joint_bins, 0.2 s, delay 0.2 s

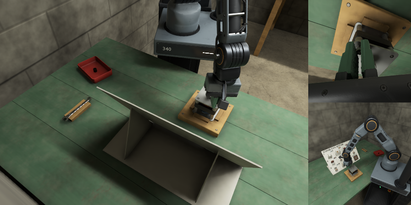R joints -21 33 115 0 32 -167, 444 149 922, 1 0 -100, 13 -99 0, 9. Torso joints 569. Base. Camera 967 16 1465, -66 -10 -74, -16 99 1

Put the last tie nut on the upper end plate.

127 128 128 128 128 129 0 128 128 128 128
